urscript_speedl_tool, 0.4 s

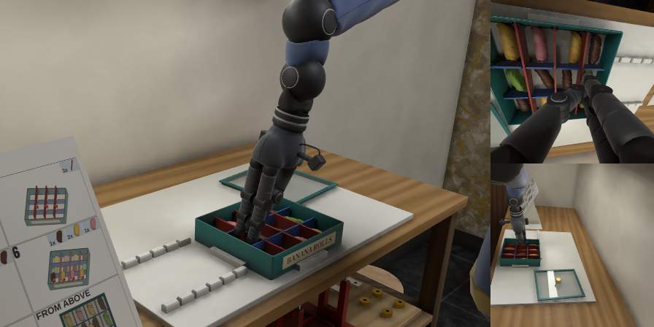R 53 463 987, -21 98 -4, -66 -17 -73, 0, tips 0 24 173, 15 29 192, -15 30 192. Base. Camera 533, 2 34 94, 100 -5 0

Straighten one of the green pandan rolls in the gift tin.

speedl(in_tool([0.003, -0.004, 0.016, 0.00, -0.02, 0.00]), a=5)
rq_move(255)
set_thumb([0.000, 0.004, -0.006])
set_index([0.000, 0.000, 0.000])
set_middle([0.000, -0.007, 0.000])
set_base([0.000, 0.000, 0.000])
